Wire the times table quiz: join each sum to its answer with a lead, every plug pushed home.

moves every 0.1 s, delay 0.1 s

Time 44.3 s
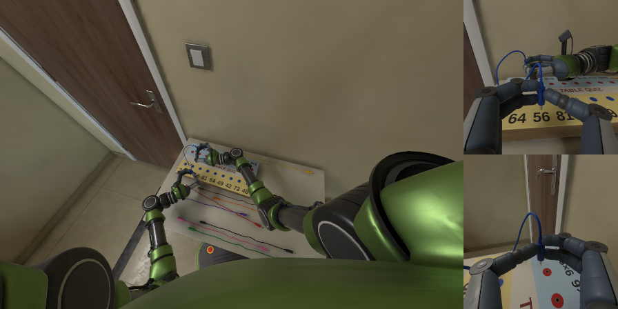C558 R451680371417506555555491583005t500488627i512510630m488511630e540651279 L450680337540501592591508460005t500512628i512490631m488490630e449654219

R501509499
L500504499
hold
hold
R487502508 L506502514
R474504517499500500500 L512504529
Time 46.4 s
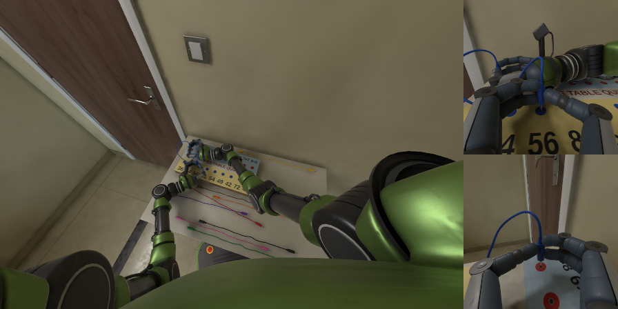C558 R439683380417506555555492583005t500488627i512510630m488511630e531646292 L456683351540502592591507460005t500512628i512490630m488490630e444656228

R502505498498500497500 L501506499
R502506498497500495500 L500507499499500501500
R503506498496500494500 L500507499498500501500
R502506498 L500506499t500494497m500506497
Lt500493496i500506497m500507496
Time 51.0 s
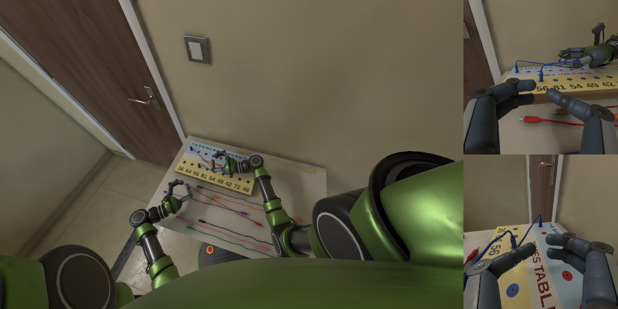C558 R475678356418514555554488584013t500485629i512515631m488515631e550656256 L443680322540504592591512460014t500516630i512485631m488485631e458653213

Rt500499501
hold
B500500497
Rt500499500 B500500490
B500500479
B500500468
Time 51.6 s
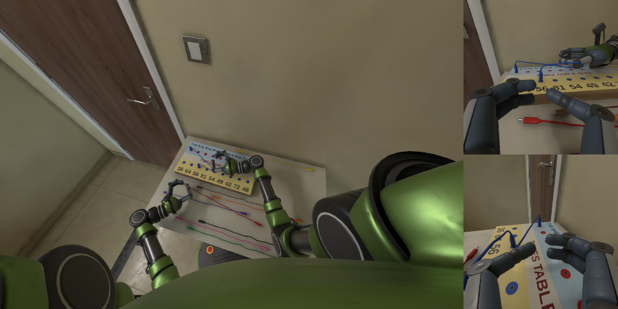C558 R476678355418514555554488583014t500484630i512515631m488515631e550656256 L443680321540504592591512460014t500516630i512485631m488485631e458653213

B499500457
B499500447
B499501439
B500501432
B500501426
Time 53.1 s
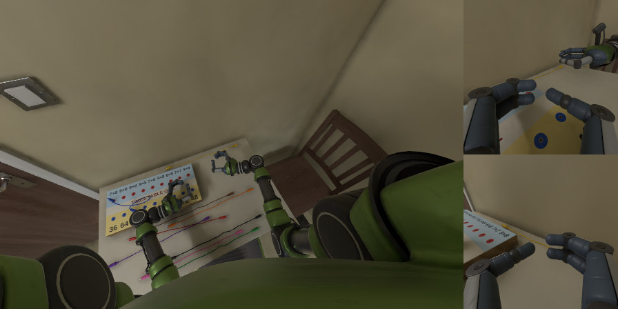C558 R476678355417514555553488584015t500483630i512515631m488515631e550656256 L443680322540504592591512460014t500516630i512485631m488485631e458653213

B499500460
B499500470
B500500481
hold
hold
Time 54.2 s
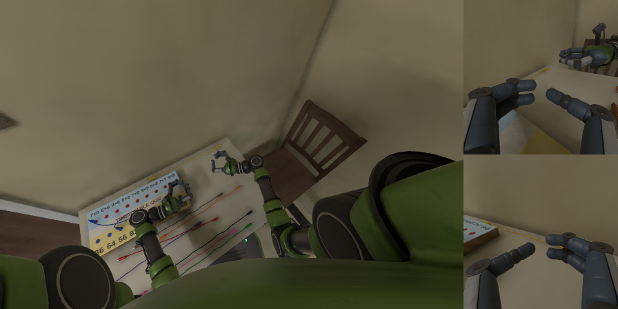C558 R476678355417514555553488584015t500483630i512515631m488515631e550656256 L443680322540504592591512460014t500516630i512485631m488485631e457653213

R500493496500499500500 L515487510506508508500t500517500i500483500m500483500
R501492493 L518486513509510516500t500523511i500476511m500476511
R501491491500498500500 L517489513513510524500t500521514i500476515m500476515
R501492489500497500500 L515493512515510530500i500484512
R501494487500497500500 L514496512517511532500t500510506i500491506m500492505
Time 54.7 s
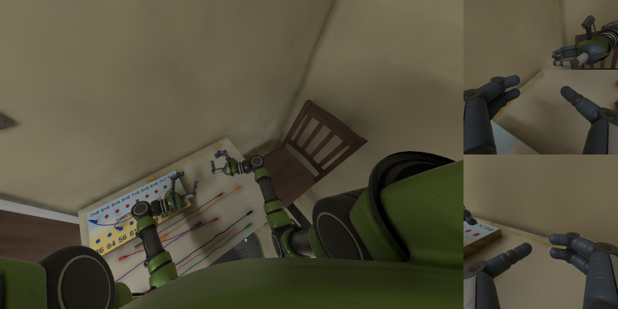C558 R476676353417515553552488584024t500479630i512520631m488520631e551656255 L449676326549502587582533453068t500542641i512457643m488457644e454654214

R501495486500497500500 L513497512517512532500i500497502m500497502
R501496486500497500500 L513498513517513531500
R500497486500497500500 L513497514517513531500
R500497487500497500500 L513498515517514531500
R501498486500497500500 L513498516518515530500
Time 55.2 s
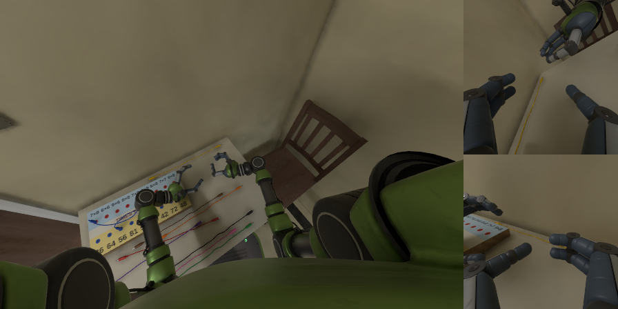C558 R476674348414515550548488587024t500479630i512520631m488520631e551656251 L455675332562507578546577456081t500550645i512452646m488452647e449655218

R501498486500496500500 L513499516517516530500
R501498486 L513499517517517529500
R501497487500496501500 L513498518517517529500
R501498486 L513498519517518528500
R501498486500497500500 L514499519516518528500
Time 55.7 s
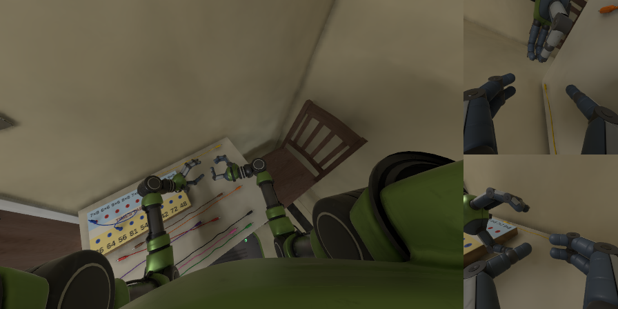C558 R476673343412515546545489589024t500479630i512520631m488520631e552656249 L460675338574516566506595470081t500550645i512452646m488452647e445656224

R501499486500497500500 L514499520516518528500
R501499486500496500500 L514499520516518528500
R502499486 L514499521515519528500
R502499486500497500500 L514499522514520528500
R502499486500497500500 L515499523514520528500
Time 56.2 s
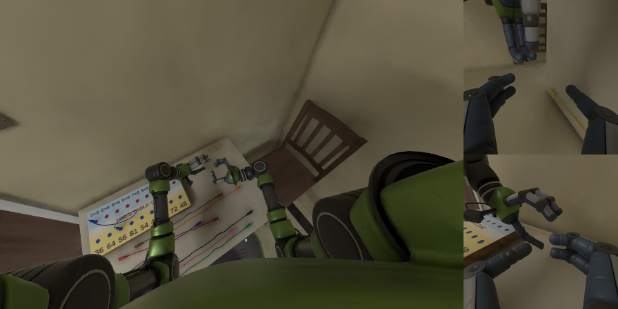C558 R476673337410515542541489591024t500479630i512520631m488520631e553656246 L466675347580535549460592499081t500550645i512452646m488452647e442656236

R501499486500496500500 L515500524513520528500
R501499486 L515500524513520528500
R501498486500497500500 L515500525512520528500
R502499486500497500500 L515500525511521528500
R502499486500496500500 L516500525510521529500
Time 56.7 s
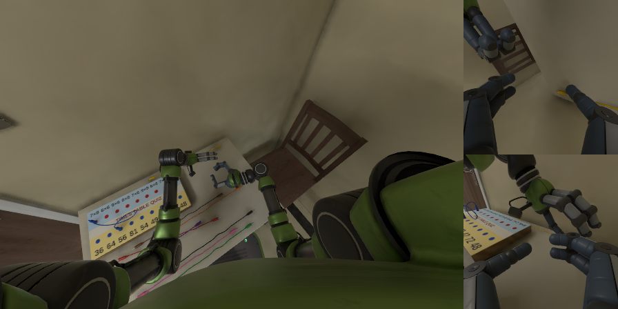C558 R477673331409515538537489592024t500479630i512520631m488520631e553656243 L472676356574558535433568529081t500550645i512452646m488452647e443655248

R502499486500496500500 L516501526509521529500
R502499486 L516501526508521529500
R502499486500497500500 L516501526507521529500
R502499486500497500500 L516502526506521529500
R501499486500496500500 L516502525504520530500
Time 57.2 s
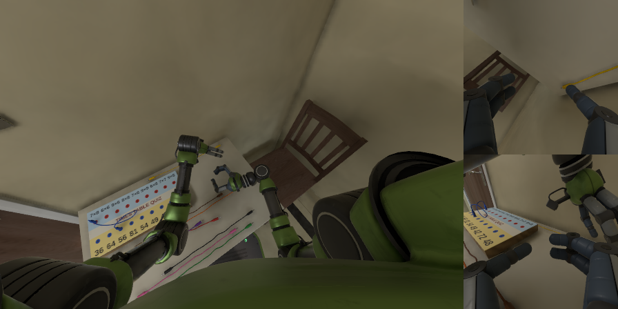C558 R477673326407515534533489594024t500479630i512520631m488520631e554655240 L477677366557579524425537554081t500550645i512452646m488452647e447652259

R501499486 L515503525503520530500
R502499486500497500500 L515504524501520531500
R502499486500497500500 L515505524499520531500
R502499486500496500500 L515506524496520531500
R502500486 L514508523494518529500
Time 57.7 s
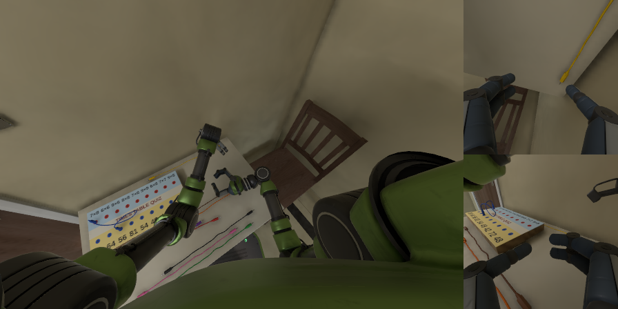C558 R478672321406515530529489595024t500479630i512520631m488520631e554655237 L483680376524596514435505576081t500550645i512452646m488452647e455646272

R502500487500497500500 L512511521491514522500
R501500490 L509513517490508515500
R500499493500498500500 L506509510492504508500
hold
hold
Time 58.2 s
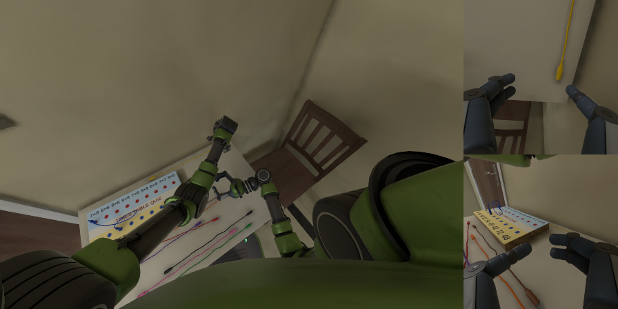C558 R478673317405515527525489596024t500479630i512520631m488520631e555654235 L486684383500600500447500585081t500550645i512452646m488452647e464635286

L500500499
hold
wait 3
L499499499
R499500499 L498499499
hold
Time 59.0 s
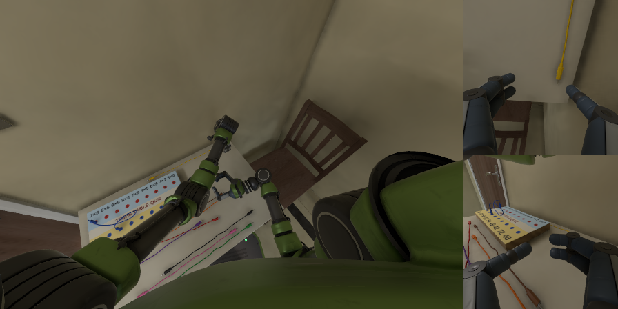C558 R478673317405515526525490596024t500479630i512520631m488520631e555654235 L486685383500600500447500585081t500550645i512452646m488452647e465634287

hold
hold
L492512498498500498500
L487524498496501497500
L486529498
L491524499
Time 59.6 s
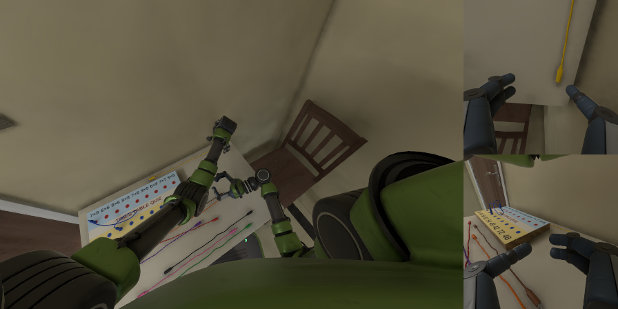C558 R478673317405515526525490596024t500479630i512520631m488520631e555654235 L485688383501600498447502585081t500550645i512452646m488452647e464634288

L497518499
L500514498
L503509493
L506505488
L508502484
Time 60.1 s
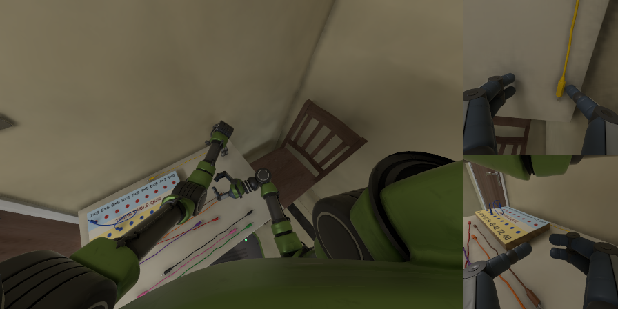C558 R478673317405515526525490596024t500479630i512520631m488520631e555654235 L483696382502600496448504585081t500550645i512452646m488452647e463634288

L509500484
L507496488
L503493493
L500488499
L498486503
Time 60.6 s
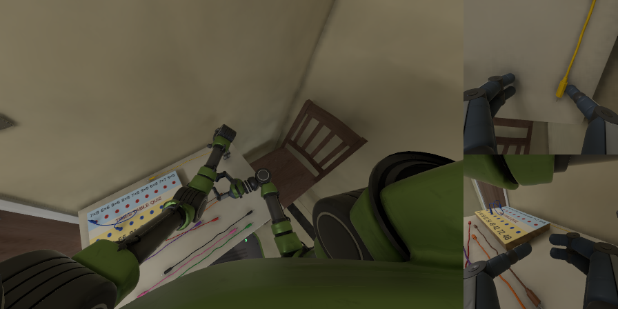C558 R478673317405515526525490596024t500479630i512520631m488520631e555654235 L486696377502600496448504585081t500550645i512452646m488452647e463637283

L493487511499500499500
L490491517
L491495516
L494498509499500500500
hold
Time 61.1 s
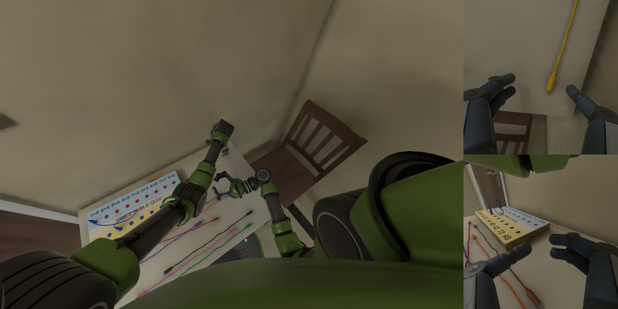C558 R478673317405515526525490596024t500479630i512520631m488520631e555654235 L484692382503600495448505585081t500550645i512452646m488452647e463634288

R499499499 L499499500
hold
hold
L499500500501501500500t500492495i500509494m500508494
L499501500501502500500t500488490i500512489m500512490
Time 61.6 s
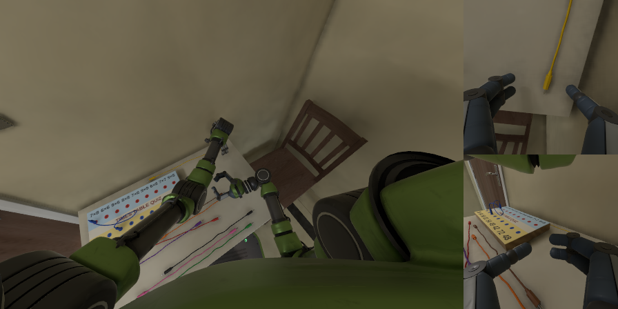C558 R478673317405515526525490596024t500479630i512520631m488520631e555654235 L483692383503600495448506585080t500549645i512452646m488452647e463633289

L498502500t500486485i500514485m500513485
L498502499501502500500t500488489i500511490m500512489
L498502499501502500500t500489494i500511495m500511494
L498502499501503500500t500489498i500510498m500510498
L498502500t500489499i500512499m500512499
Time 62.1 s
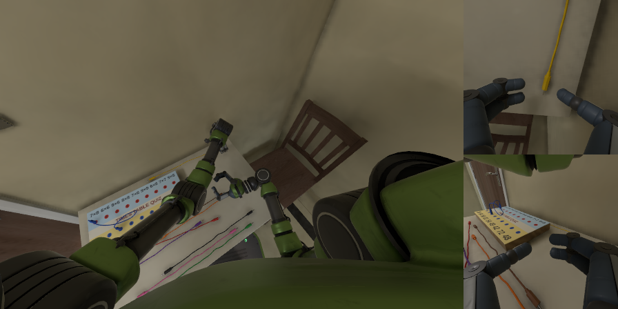C558 R478673317405515526525490596024t500479630i512520631m488520631e555654235 L483692383503600496450505587042t500531630i512471631m488471631e462634288

L498502500501502501500t500497498i500502499m500502499
L498502500501502501500t500492496i500506498m500506498
L498502500501503501500t500499500i500501500m500501500
L498502499t500492497i500506498m500506498
L498502500501502500500t500499502i500502501m500502501
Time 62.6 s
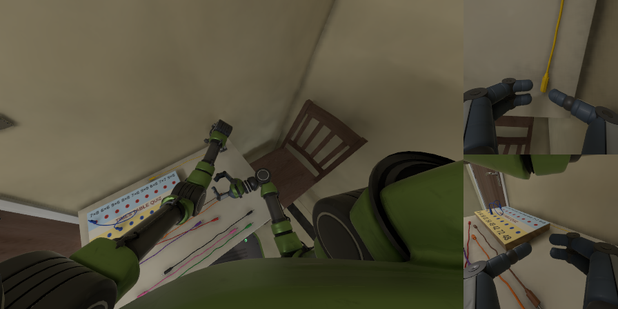C558 R478673317405515526525490596024t500479630i512520631m488520631e555654235 L482694383501600497454503589021t500519628i512481630m488481630e462634287

L498502500501502500500t500497499i500503499m500503499
L499502500501502500500t500491495i500508497m500508497
L498502499501503500500t500498500i500501500m500501500
L498502499t500504503i500498502m500498502
L498502500501502501500
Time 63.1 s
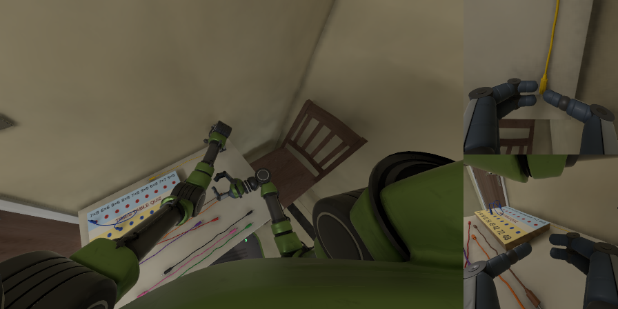C558 R478673317405515526525490596024t500479630i512520631m488520631e555654235 L481695384501600498456502590008t500513626i512487628m488487628e461635287

L498503500501502501500
L498507500502503501500t500501501
L498512500502504501500
L498514500i500499500
L498513500501502500500
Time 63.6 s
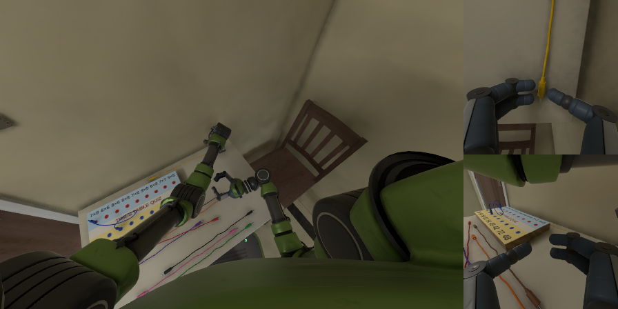C558 R478673317405515526525490596024t500479630i512520631m488520631e555654235 L481697384500600500459500591016t500518629i512484630m488484630e461636286

L499510500
L499507499
hold
hold
hold
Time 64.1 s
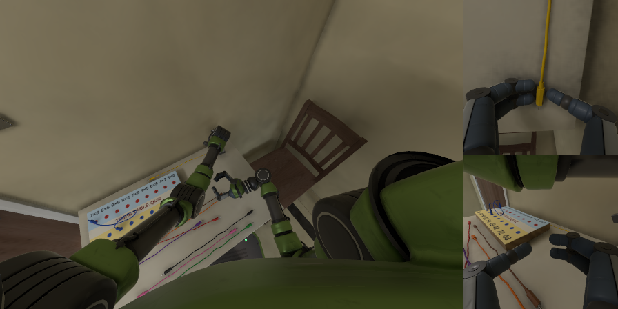C558 R478673317405515526525489596024t500479630i512520631m488520631e555654235 L480701385500600501461499592016t500517629i512483630m488484630e461636286

Lt500496500i500505500m500505500
Lt500496501
Lt500496501i500505500m500505500
Lt500496501i500505500m500505500
Lt500501501i500505500m500499500
Lt500499499i500501499m500501499
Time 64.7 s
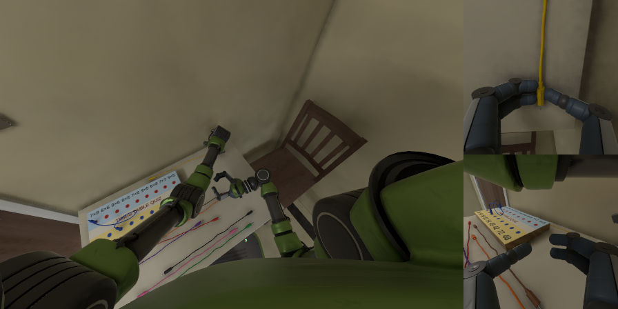C558 R478673317405515526525489596024t500479630i512520631m488520631e555654235 L480701385500600501461499592007t500513629i512489631m488489631e461636286

Lt500495497i500503498m500504498
Lt500491495i500505496m500507496
L500500498t500491495m500507496
L499496498i500506497
L498490497
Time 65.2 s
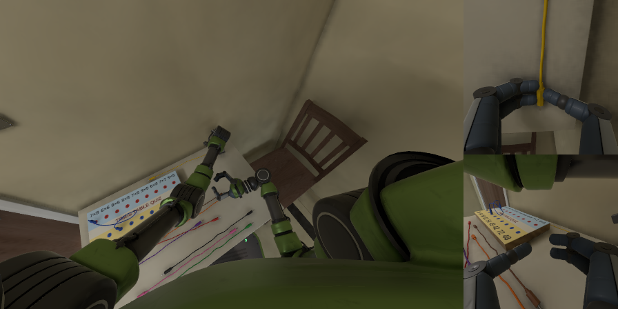C558 R478673317405515526525490596024t500479630i512520631m488520631e555654235 L480701385500600501461499592005t500511628i512490630m488489630e461636286

L496484497
L496483497
L497488497
L498493499
hold
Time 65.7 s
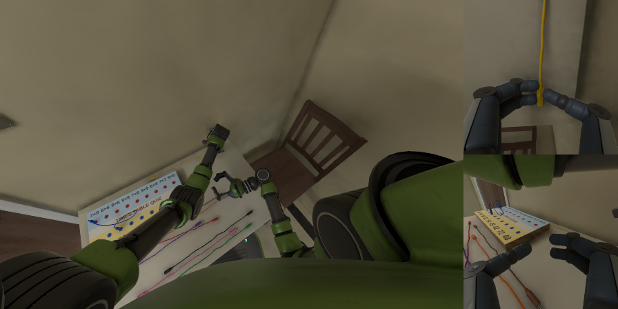C558 R478673317405515526525489596024t500479630i512520631m488520631e555654235 L479696384500600500461500592004t500511628i512490630m488489630e460637285

hold
L500499499
R501499500501501499500 L500498499
R507498507503503495500 L499492498501498498500
R514498516505505489500 L499486497502495497500
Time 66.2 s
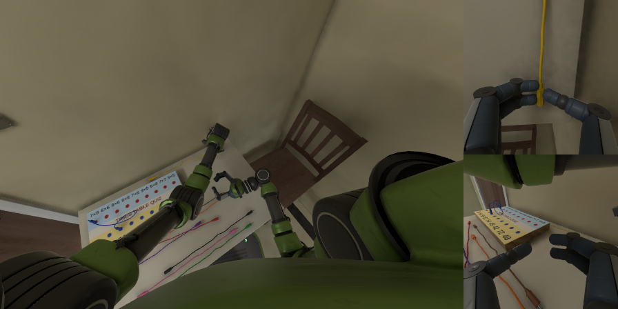C558 R478673317405516527525489596024t500479630i512520631m488520631e555654235 L479696384500600500461500592004t500511628i512490630m488489630e460637285

R524503525507507484500 L498481497503491494500
R531510531508509480500 L498480497504489492500
R538517534509511477500 L498481497504487490500
R542521535508512476500 L498482497504486488500
R546521534507512476500 L498477497505484486500
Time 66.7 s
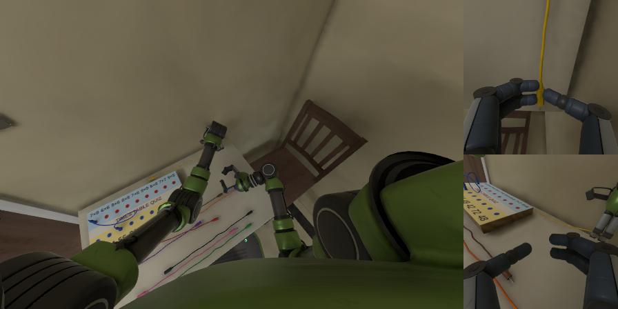C558 R491677330416536541531471590024t500479630i512520631m488520631e552655237 L479688383511599506447500585004t500511628i512490630m488489630e458639282

R549521532507512477500 L497472495505481484500
R551519530506513477500 L497468495506478482500
R553518528506513477500 L497467495507475479500
R556516526505513478500 L497469495507473478500
R558514524504513478500 L497470495507472476500
